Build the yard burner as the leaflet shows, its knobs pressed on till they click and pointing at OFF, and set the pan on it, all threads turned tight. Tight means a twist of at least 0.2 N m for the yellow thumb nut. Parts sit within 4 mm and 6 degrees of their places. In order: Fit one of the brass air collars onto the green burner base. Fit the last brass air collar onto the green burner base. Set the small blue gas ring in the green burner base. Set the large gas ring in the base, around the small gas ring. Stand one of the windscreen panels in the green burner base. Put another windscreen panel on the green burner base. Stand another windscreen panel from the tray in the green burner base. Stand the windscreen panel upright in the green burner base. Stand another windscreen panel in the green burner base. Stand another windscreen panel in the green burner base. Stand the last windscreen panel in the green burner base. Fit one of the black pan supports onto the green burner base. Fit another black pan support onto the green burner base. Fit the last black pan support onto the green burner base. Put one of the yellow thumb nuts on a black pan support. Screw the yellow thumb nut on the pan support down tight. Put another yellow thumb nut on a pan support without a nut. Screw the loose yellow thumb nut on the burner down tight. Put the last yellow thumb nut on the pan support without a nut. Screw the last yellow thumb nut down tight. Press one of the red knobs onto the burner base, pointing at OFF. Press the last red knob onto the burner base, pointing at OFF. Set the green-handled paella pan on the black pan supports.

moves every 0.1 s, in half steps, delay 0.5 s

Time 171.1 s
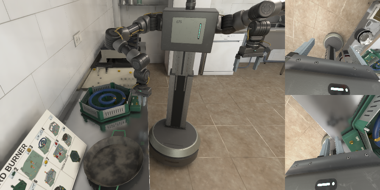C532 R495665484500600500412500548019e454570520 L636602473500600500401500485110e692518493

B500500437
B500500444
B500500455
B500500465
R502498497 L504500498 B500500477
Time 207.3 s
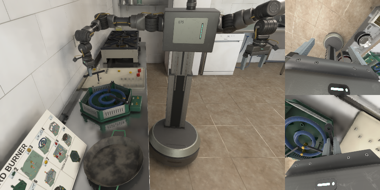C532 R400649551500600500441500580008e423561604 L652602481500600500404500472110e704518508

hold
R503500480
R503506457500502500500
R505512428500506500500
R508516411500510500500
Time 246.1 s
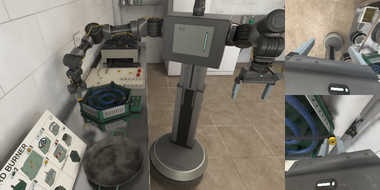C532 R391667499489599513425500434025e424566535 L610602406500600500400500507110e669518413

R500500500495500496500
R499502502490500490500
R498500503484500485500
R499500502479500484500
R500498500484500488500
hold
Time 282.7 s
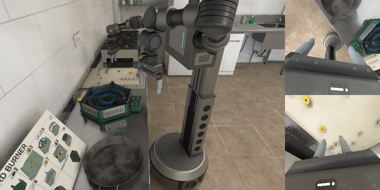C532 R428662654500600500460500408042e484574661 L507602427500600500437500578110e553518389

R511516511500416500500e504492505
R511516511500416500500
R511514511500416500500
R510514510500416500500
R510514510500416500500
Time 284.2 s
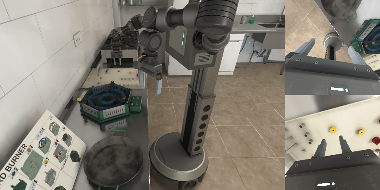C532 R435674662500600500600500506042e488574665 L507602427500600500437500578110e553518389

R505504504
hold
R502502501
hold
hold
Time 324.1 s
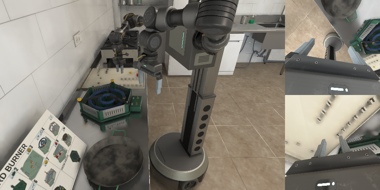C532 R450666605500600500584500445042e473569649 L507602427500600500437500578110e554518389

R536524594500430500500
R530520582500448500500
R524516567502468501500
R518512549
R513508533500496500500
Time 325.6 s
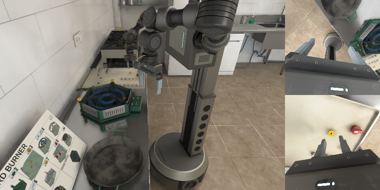C532 R468679655500600500590500543042e507567677 L507602427500600500437500578110e553518389

R490540503
R492554504
R496556502502498501500
R500548500
R501534498
R500516500
hold
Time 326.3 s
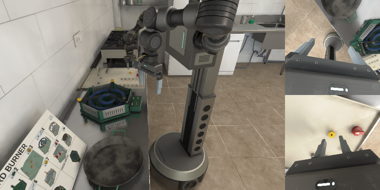C532 R467682655500600500590500543042e505569676 L508602427500600500437500578110e553518389

hold
R500500500500500500460
R500500500500500500460
R500500500500500500462
hold
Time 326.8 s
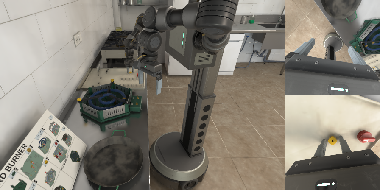C532 R467692655500600500590500544042e500573673 L507602427500600500437500578110e553518389

hold
hold
R500476497
R498452493
R494432472500492500500
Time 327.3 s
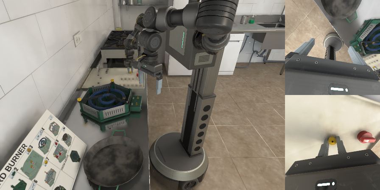C532 R467693655500600500590500544025e500573673 L507602427500600500437500578110e553518389

R493428444500480500500
R484436409501458498500
R480452386501438498500e445490470
R477468373501424498500e424500451
R477478376500420500500e420500443
R480484376498418499500
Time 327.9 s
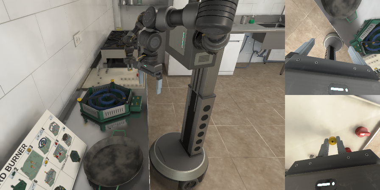C532 R466683652499600500588501547025e503570675 L507602427500600500437500578110e553518389

R483486378498416499500
R486486381500416500500
R490486379500416500500
R494488380500418500500
R496488381498418499500e431496403
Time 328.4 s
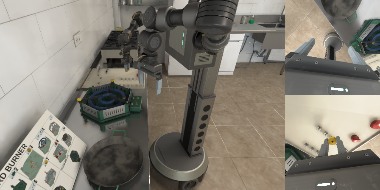C532 R461673624499600501550500587025e491568667 L507602427500600500437500578110e553518389

R498488385498418499500
R500488389500418500500
R504488390500416500500
R506490394500418500500
R508490395498418499500
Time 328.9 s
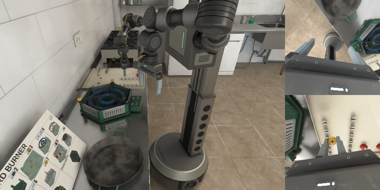C532 R459670595499600500481500598025e472569648 L507602427500600500437500578110e553518389

R508490398498418499500e471488394
R510490399500416500500
R509490401499416502500
R512492406499416502500
R510492409500416500500
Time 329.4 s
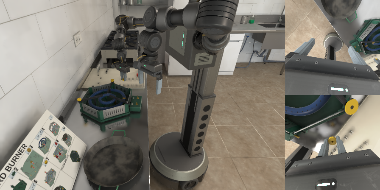C532 R460668568500600500422500563025e459568623 L507602427500600500437500578110e553518389

R512492413500416500500
R512492416498416499500
R511492420498416499500
R509494423500418500500e509480416
R510494425499418502500
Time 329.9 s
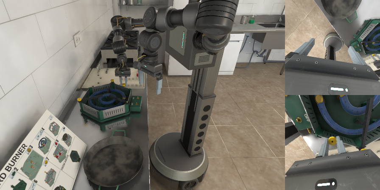C532 R462666544500600500400500497025e454566598 L507602427500600500437500578110e553518389

R510492422499416502500
R511490417500420500500
R510492412500426500500
R512494413500444500500
R510494422500462500500
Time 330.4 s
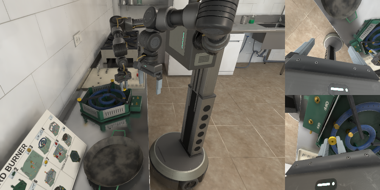C532 R465664524500600500426500433025e455563577 L507602427500600500437500578110e553518389

R509494439500480500500
R506496456
R505496471
R503498480
R503498487
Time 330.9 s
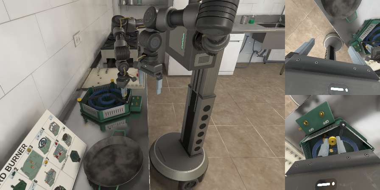C532 R468662504500600500475500403025e460559556 L507602427500600500437500578110e554519389

R502500491
R501500496
R500500497
hold
hold
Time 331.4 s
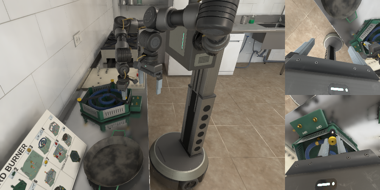C532 R469661495500600500481500402025e465559547 L507602427500600500437500578110e554519389

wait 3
R510506500500498500500
R518510499
R518516499500498500500
R511514499
R506510499
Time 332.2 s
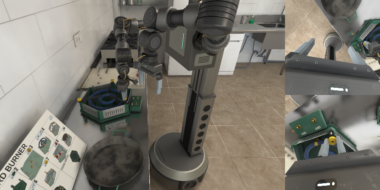C532 R469661494500600500481500402025e466559546 L507602427500600500437500578110e554519389

hold
hold
hold
hold
R500504500
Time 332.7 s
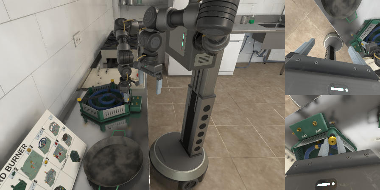C532 R472664493500600500482500402025e466561545 L507602427500600500437500578110e554519389

R499506502
R500508500
R500508500
R502508501
R502510501
R500508500
R500506500
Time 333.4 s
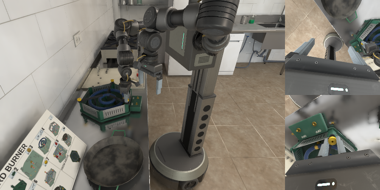C532 R472665493500600500482500402025e466562544 L507602427500600500437500578110e554519389

R500504500
hold
hold
R500504500500548500500
R500504500500598500500
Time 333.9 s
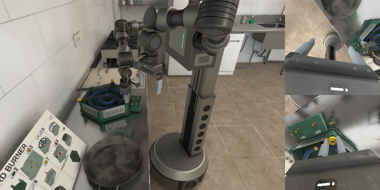C532 R473667493500600500482500402025e466563544 L507602427500600500437500578110e554519389

R500504500500630500500
R500504500500636500500
R500504500500636500500
R500504500500636500500
R502504501500634500500e500520507
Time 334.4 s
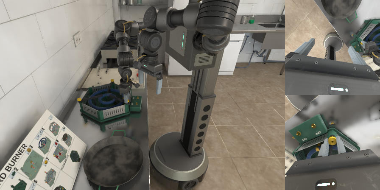C532 R473667493500600500465500406025e466564545 L508602427500600500437500578110e554519389

R502504501500634500500e500510503
R502504501500636500500e501502496
R502504501500636500500e501502496
R502504501500636500500e501504498
R502504501500636500500e501502498
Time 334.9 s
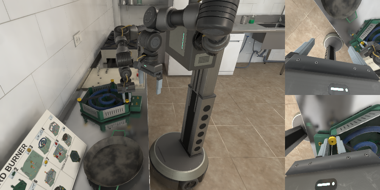C532 R472667493500600500400500491025e465573548 L507602427500600500437500578110e554519389

R502504501500636500500e501504498
R502504501500634500500e501504496
R502504501500636500500e501502496
R500504500500634500500e501508498
R500504500500634500500e501504498
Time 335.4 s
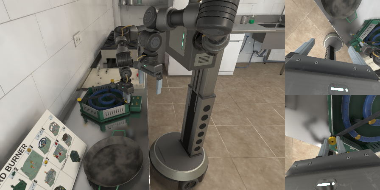C532 R472667493500600500449500586025e465574548 L507602427500600500437500578110e554519389

R500504500500636500500e501500498
R500504500500634500500e500502503
R500504500500634500500e500500500
R500504500500636500500e500504500
R500504500500636500500e500502500
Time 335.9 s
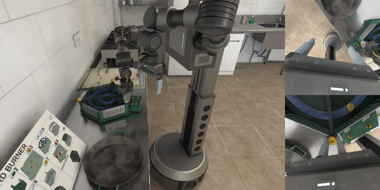C532 R472667493500600500555500584025e465574548 L507602427500600500437500578110e554519389

R500504500500636500500
R500504500500626500500
R500504500500586500500e501518506
R500504500500540500500
R500504500500510500500
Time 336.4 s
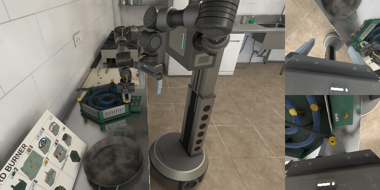C532 R472667493500600500599500487025e465574548 L508602427500600500437500578110e554519389

hold
hold
R500500500
hold
hold
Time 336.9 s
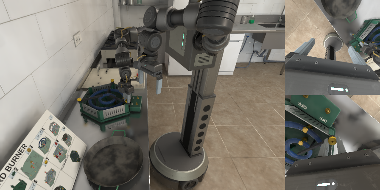C532 R472667493500600500567500426025e465577549 L507602427500600500437500578110e554519389

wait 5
R500500500500500500510
hold
hold
hold
R500500500500488500500e500488497
R500498500500446500500e500466490
R500498500500400500500
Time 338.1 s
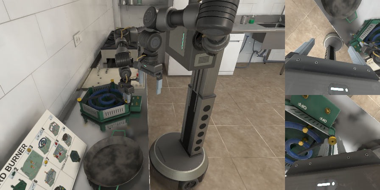C532 R472667493500600500566500425025e465577549 L507602427500600500437500578110e554519389

R502498501500374500500
R502500501500368500500
R500498500500368500500
R500500500500366500500
R500500500500368500500e508464483
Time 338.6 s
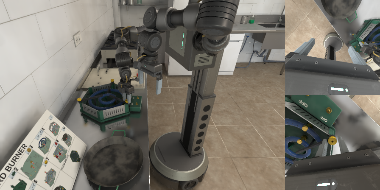C532 R472667493500600500576500435035e465574548 L507602427500600500437500578110e554519389

R500500500500366500500
R500498500500366500500
R500500503500366500500e501486496
R499498502500368500500e498500503
R499500502500368500500e496504505
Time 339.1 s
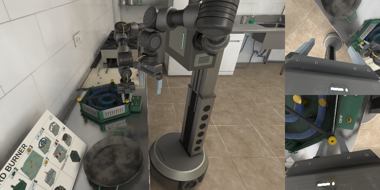C532 R473667493500600500593500536035e466566545 L507602427500600500437500578110e554519389

R500500500500366500500e501498498
R500500500500366500500e500500500
R501500498500366500500e497502500
R500500500500366500500e499500502
R500500500500368500500e500500500
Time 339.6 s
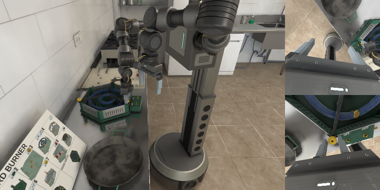C532 R473667493500600500507500600035e467561543 L508602427500600500437500578110e554519389

R500500500500368500500e500500500
R502500501500366500500e500500500 Le498500499
R502500501500366500500e500500500 Le498502499
R500498500500366500500e497498500
R500500500500366500500e498506503
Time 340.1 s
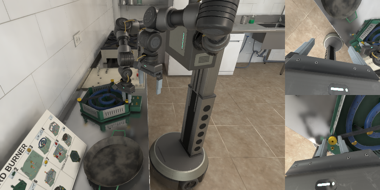C532 R473667493500600500413500550035e467561543 L507602427500600500437500578110e554519389

R499500502500366500500e500498500
R499500502500378500500
R500498500500422500500
R503500500500466500500
hold
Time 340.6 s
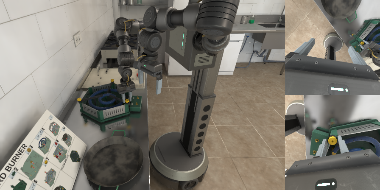C532 R473667493500600500417500444035e467560543 L507602427500600500437500578110e554519389

hold
R500500500500500500465
hold
hold
hold
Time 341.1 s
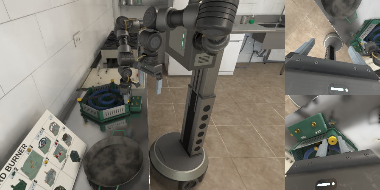C532 R473667493500600500482500402035e468559542 L507602427500600500437500578110e554519389

R500498500500502500500
R500500500500532500500
R500500500500580500500
R500500500500616500500
R500500500500630500500
R500500500500634500500
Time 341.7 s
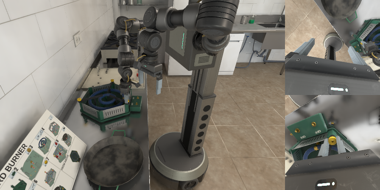C532 R473667493500600500483500401025e468559542 L507602427500600500437500578110e554519389

R500500500500634500500
R500500500500634500500
R500500500500634500500
R500500500500634500500
R500500500500632500500e499516504
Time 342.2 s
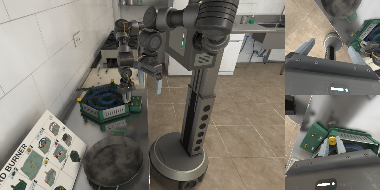C532 R473667493500600500426500433025e466564544 L507602427500600500437500578110e554519389

R502500501500634500500e499504504
R502500501500634500500e500498497
R502500501500632500500e500494500
R502500501500632500500e500498500
R502500501500634500500e500500500
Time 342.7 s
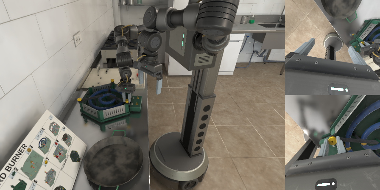C532 R472667493500600500407500538025e465573548 L507602427500600500437500578110e554519389

R500500500500634500500e500502500
R500500500500634500500e500502500
R500500500500634500500e500500500
R500500500500634500500e500500500
R500500500500634500500e500498500
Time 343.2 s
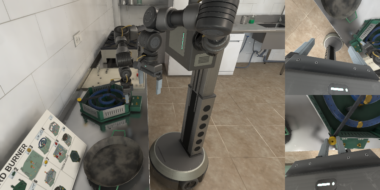C532 R472667493500600500493500600025e465573548 L507602427500600500437500578110e554519389

R500500500500634500500e500500500
R500500500500634500500e500504500
R500500500500604500500
R500500500500554500500
R500500500500516500500
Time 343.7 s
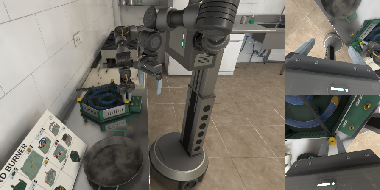C532 R472667493500600500587500550025e465574548 L507602427500600500437500578110e554519389

hold
hold
R500500500500500500510
hold
hold
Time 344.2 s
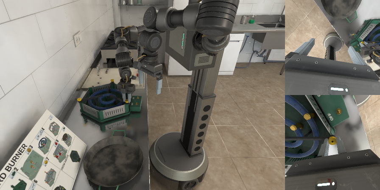C532 R472667493500600500593500462025e465575549 L507602427500600500437500578110e554519389

hold
R500498500500488500500
R502498501500446500500
R500498500500400500500
R500498500500372500500e503462487
R500498500500368500500
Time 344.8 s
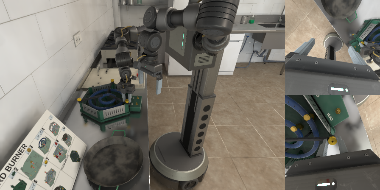C532 R472667493500600500592500461035e465575549 L507602427500600500437500578110e554519389

R500498500500368500500
R500500500500366500500e508462483
R500500500500368500500
R502500501500366500500
R502500501500366500500e505480491
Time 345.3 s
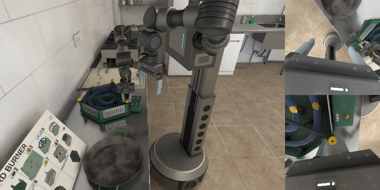C532 R472667493500600500599500515035e465571547 L507602427500600500437500578110e554519389

R500500500500368500500e500494497
R500498500500368500500e499502502
R500498500500366500500e499498502 Le497496500
R499500502500366500500e500498500
R500502500500366500500e500502500
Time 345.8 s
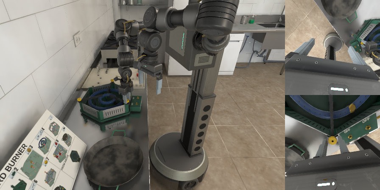C532 R473667493500600500529500596035e467562543 L507602427500600500437500578110e554519389

R500500500500366500500e500498500
R500500500500366500500e500498500
R500498500500366500500e499500502
R500500500501366498500e498502503 Le500498500
R500500500501366498500e499500502 Le500502500
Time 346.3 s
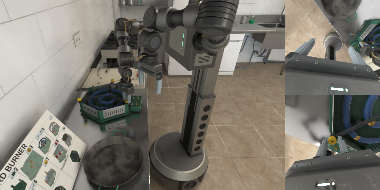C532 R472667493500600500427499569035e467561543 L507602427500600500437500578110e554519389

R500500500500364500500e500500500
R500498500500366500500
R502500501500378500500
R502500501500422500500
hold
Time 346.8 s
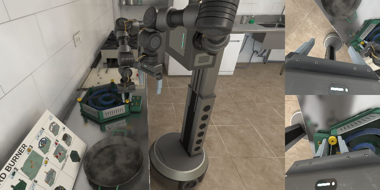C532 R473667493500600500407500464035e467561543 L507602427500600500437500578110e554519389

R499500502500494500500
R499500502
R499500502500500500465
hold
hold
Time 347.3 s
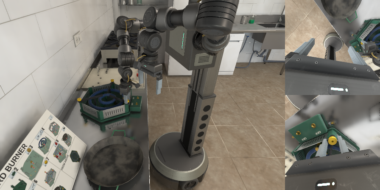C532 R473667493500600500480500402035e468558541 L507602427500600500437500578110e553519389

hold
hold
R500500500500532500500
R500500500500580500500
R500500500500618500500
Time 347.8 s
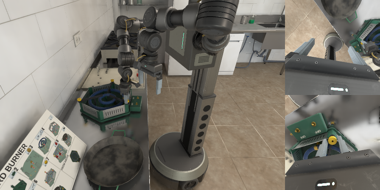C532 R472667493500600500483500402032e468558541 L507602427500600500437500578110e554519389

R500500500500632500500
R500500500500632500500
R500500500498634499500
R500500500500634500500
R500500500500634500500
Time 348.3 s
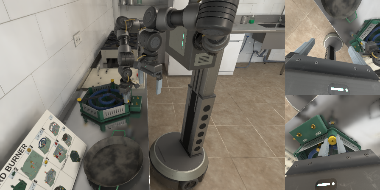C532 R472667493500600500462500408025e468559542 L507602427500600500437500578110e554519389

R500500500500634500500
R500500500500632500500e498520509
R500500500499634502500e499510502
R500500500499632502500e499500502
R500500500500634500500e499502504
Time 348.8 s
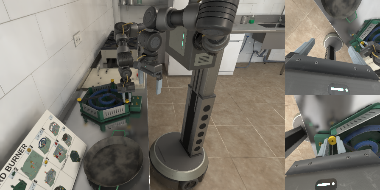C532 R472667493500600500400500494025e465569546 L507602427500600500437500578110e554519389

R500500500500634500500e500500500
R500500500500636500500e500500500
R500500500500634500500e500500500
R500500500500634500500e500498500
R500500500500634500500e500498500
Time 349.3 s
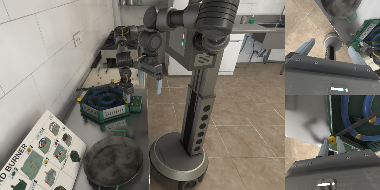C532 R472667493500600500451500587025e465574548 L507602427500600500437500578110e554519389

R500500500500634500500e500502500
R500500500500632500500e500500500
R500500500500634500500e500504500
R500500500500634500500e500500500
R500500500500604500500
